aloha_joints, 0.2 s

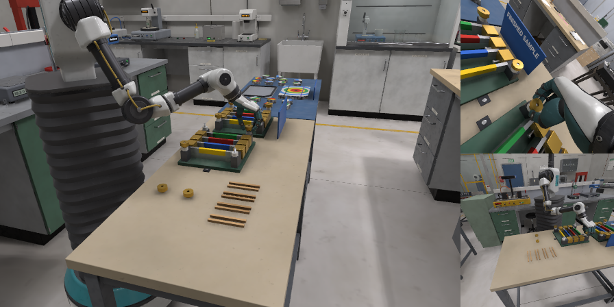R joints 13 17 96 6 -73 19, 511 -357 934, 0 1 -100, 95 -30 0, 24, tips 15 29 124, 21 69 126, 4 68 125, -12 63 121, -27 64 109. Torso joints 459. Base. Camera -121 -1361 1381, 43 79 -43, 87 -49 -1
[0.226, 0.296, 1.673, 0.099, -1.276, 0.335, 0.25, 0.015, 0.029, 0.124, 0.021, 0.069, 0.126, 0.004, 0.068, 0.125, -0.012, 0.063, 0.121, -0.027, 0.064, 0.109, 0.459, 0.000, 0.000, 0.000]

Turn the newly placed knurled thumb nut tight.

[0.299, 0.151, 1.560, -0.303, -1.394, 0.764, 0.09, 0.017, 0.039, 0.121, 0.021, 0.060, 0.124, 0.004, 0.064, 0.123, -0.012, 0.063, 0.121, -0.027, 0.064, 0.109, 0.459, 0.000, 0.000, 0.000]
